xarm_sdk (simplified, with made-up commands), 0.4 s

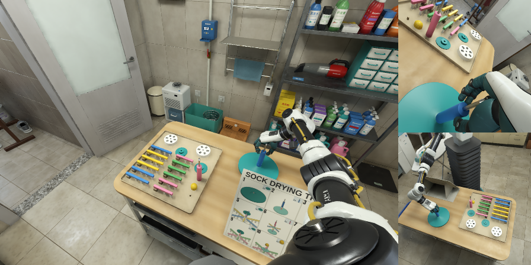R 406 -610 138, 0 0 -100, 82 57 0, 27, tips 15 26 124, 23 68 125, 6 68 125, -10 40 66, -21 39 60. Base. Head -30 42. Camera 65 -49 790, 64 -37 -67, -50 -87 0
arm.set_servo_cartesian([406.2, -610.1, 137.7, 179.8, 0.0, 124.7])
arm.set_gripper_position(239)
arm.move_thumb(14.5, 25.7, 124.2)
arm.move_index(23.4, 67.7, 125.0)
arm.move_middle(6.4, 67.6, 124.9)
arm.move_ring(-9.5, 39.8, 66.3)
arm.move_little(-21.3, 39.1, 59.5)
base.move(0.0, 0.0, 0.0)
head.move(-30.0, 41.9)

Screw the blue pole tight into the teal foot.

arm.set_servo_cartesian([405.0, -610.9, 137.2, 179.8, -0.1, 124.7])
arm.move_thumb(14.6, 25.5, 124.2)
arm.move_index(23.4, 67.8, 125.0)
arm.move_ring(-9.5, 39.8, 66.4)
arm.move_little(-20.6, 39.1, 58.8)
